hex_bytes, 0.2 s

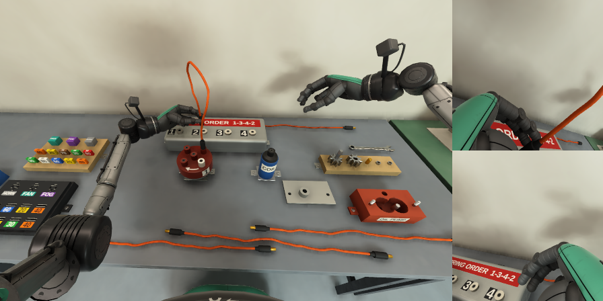R 226 296 453, -73 69 -2, -5 -3 100, 23, tips 15 28 124, 24 66 125, 6 66 125, -10 40 66, -22 39 60. L -96 395 517, 98 15 -10, -10 0 -99, 8, tips 15 -33 125, 25 -54 125, 7 -58 126, -10 -43 56, -22 -42 51. Base. Camera 531, 0 74 68, 100 0 0

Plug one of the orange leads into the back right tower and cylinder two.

800800800800800800C178008008008008008008008008008008008008008008007E27FB8297F97957CAFFF800800800800800800800800800800800800800800800800800800
